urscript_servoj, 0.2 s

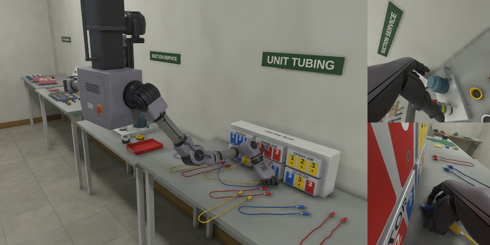R joints 24 23 60 -16 -76 116, 537 -596 -3, 39 -8 -92, -38 -92 -8, 2, tips 15 33 107, 22 58 109, 5 43 67, -12 41 59, -27 37 54. L joints -2 81 132 36 -77 46, 470 483 299, 9 34 -94, -98 -12 -14, 96, tips 15 12 123, 26 -105 124, 5 -106 125, -16 -106 122, -40 -102 103. Torso joints 460. Base. Camera -691 -1159 730, 68 66 -31, 70 -71 1
servoj([0.4206, 0.4057, 1.0552, -0.2860, -1.3200, 2.0261]) # right
rq_move(249) # right
set_thumb([0.015, 0.033, 0.107]) # right
set_index([0.022, 0.058, 0.109]) # right
set_middle([0.005, 0.043, 0.067]) # right
set_ring([-0.012, 0.041, 0.059]) # right
set_little([-0.027, 0.037, 0.054]) # right
servoj([-0.0340, 1.4104, 2.2957, 0.6347, -1.3478, 0.8114]) # left
rq_move(0) # left
set_thumb([0.015, 0.012, 0.123]) # left
set_index([0.026, -0.105, 0.124]) # left
set_middle([0.005, -0.106, 0.125]) # left
set_ring([-0.016, -0.106, 0.122]) # left
set_little([-0.040, -0.102, 0.103]) # left
set_torso([0.460])
set_base([0.000, 0.000, 0.0000])

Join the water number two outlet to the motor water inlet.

servoj([0.3796, 0.4316, 1.1703, -0.2488, -1.3606, 1.9910]) # right
rq_move(255) # right
set_thumb([0.016, 0.036, 0.107]) # right
set_index([0.022, 0.054, 0.108]) # right
set_middle([0.005, 0.043, 0.064]) # right
set_ring([-0.011, 0.041, 0.057]) # right
set_little([-0.027, 0.039, 0.053]) # right
servoj([-0.0350, 1.4116, 2.2961, 0.6349, -1.3470, 0.8130]) # left
set_base([0.000, 0.000, 0.0004])
